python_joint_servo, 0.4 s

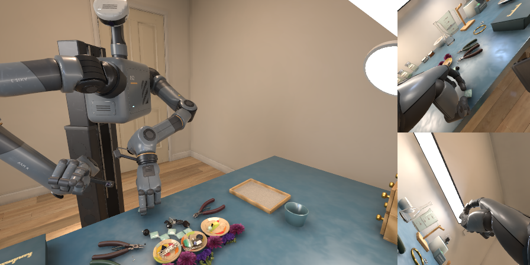R joints -67 66 -19 124 -75 -109 121, 172 -502 896, 25 -91 -33, 42 -20 88, 0, tips 36 77 95, 29 110 120, 6 40 65, -13 38 60. L joints 63 -8 -97 88 25 -59 67, 271 -330 763, -1 0 -100, -48 88 0, 5, tips 17 -31 107, 25 -60 110, 6 -45 64, -14 -43 57. Torso joints 608. Camera 497 -820 1129, -13 96 -24, 99 13 0
right.servo_j([-1.164, 1.146, -0.326, 2.172, -1.302, -1.904, 2.108])
right.gripper.move(0.000)
right.move_thumb(0.036, 0.077, 0.095)
right.move_index(0.029, 0.110, 0.120)
right.move_middle(0.006, 0.040, 0.065)
right.move_ring(-0.013, 0.038, 0.060)
left.servo_j([1.108, -0.144, -1.694, 1.540, 0.430, -1.027, 1.163])
left.gripper.move(0.005)
left.move_thumb(0.017, -0.031, 0.107)
left.move_index(0.025, -0.060, 0.110)
left.move_middle(0.006, -0.045, 0.064)
left.move_ring(-0.014, -0.043, 0.057)
torso.move(0.608)

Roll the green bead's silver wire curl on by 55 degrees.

right.servo_j([-1.162, 1.151, -0.329, 2.172, -1.296, -1.910, 2.108])
right.move_thumb(0.035, 0.077, 0.095)
right.move_index(0.029, 0.109, 0.121)
right.move_ring(-0.013, 0.038, 0.059)
left.servo_j([1.102, -0.149, -1.700, 1.527, 0.425, -1.021, 1.166])
left.gripper.move(0.000)
left.move_thumb(0.019, -0.035, 0.106)
left.move_index(0.025, -0.054, 0.107)
left.move_ring(-0.013, -0.042, 0.058)
